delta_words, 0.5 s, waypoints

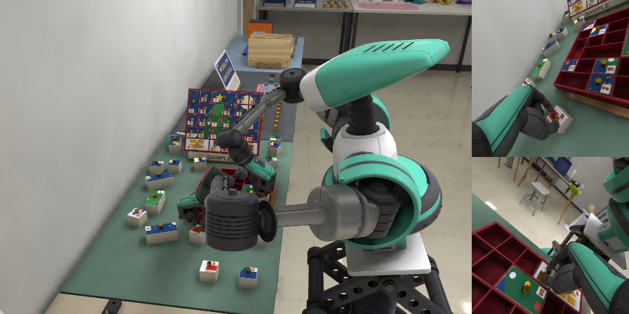R 84 773 1233, -1 100 2, 100 1 -6, 1, tips 15 35 124, 16 58 126, 7 43 68, -10 41 61, -21 40 55. L -107 773 1065, 0 100 -1, 70 0 -71, 10, tips 15 -29 124, 15 -65 126, 6 -43 74, -10 -40 66, -21 -39 59. Base. Camera 826, 0 46 89, 100 0 0

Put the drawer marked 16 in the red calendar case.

R down 1 near 1 tipaway 0 close 1t500499500i500499500m500500500r500500500l500500500 L down 3 close 8t500495500i501506500m500500500r500500500l500500500 B500500500
